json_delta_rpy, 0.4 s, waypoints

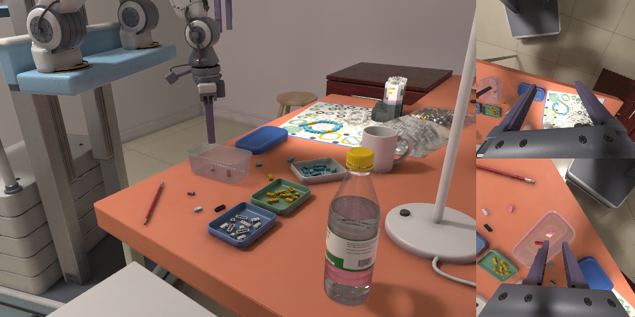R 665 -168 841, 1 0 -100, -43 90 -1, 27. L 574 201 1062, 0 -1 -100, 0 100 -1, 80. Camera 1020 -972 1173, -31 86 -41, 95 32 -4

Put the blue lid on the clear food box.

{"right": {"position": {"x": 12.3, "y": 88.5, "z": 10.0}, "rotation": {"roll": -3.6, "pitch": -4.0, "yaw": 18.0}}, "left": {"position": {"x": -10.9, "y": 38.5, "z": 0.0}, "rotation": {"roll": 0.4, "pitch": 0.1, "yaw": 0.0}}}
